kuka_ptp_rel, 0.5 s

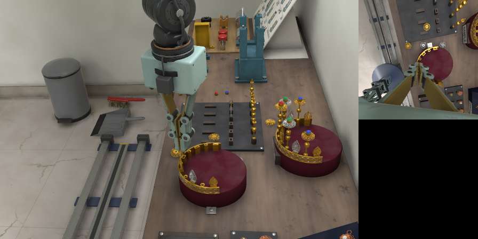R joints -31 42 129 0 9 -40, 531 307 117, 0 0 -100, 95 -32 0, 0. Torso joints 229. Camera 657 -476 730, -13 81 -57, 99 11 -8

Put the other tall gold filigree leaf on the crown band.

PTP_REL {A1 0.00, A2 2.07, A3 0.01, A4 0.08, A5 -2.09, A6 -0.07}
GRIP(0.0)
